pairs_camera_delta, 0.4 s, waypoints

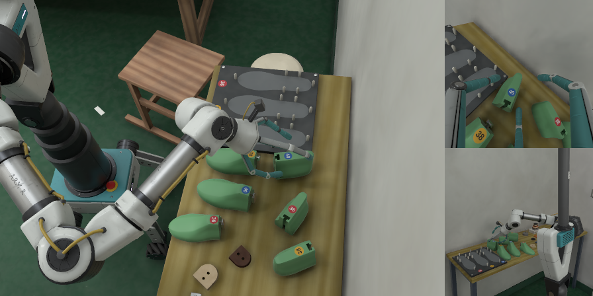R 171 19 1060, 77 28 57, 7 85 -51, 97, tips 0 -55 200, 48 28 200, -48 28 200. Base. Camera 1025, -8 -51 -86

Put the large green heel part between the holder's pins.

position x=+10 y=+14 z=+26 rotation rx=-0.2 ry=+0.1 rz=-0.6 grip=-37 thumb thumb_x=+0 thumb_y=+20 thumb_z=+0 index index_x=-17 index_y=-10 index_z=+0 middle middle_x=+17 middle_y=-10 middle_z=+0 | base forward=+0 left=+0 turn_left=+0.0
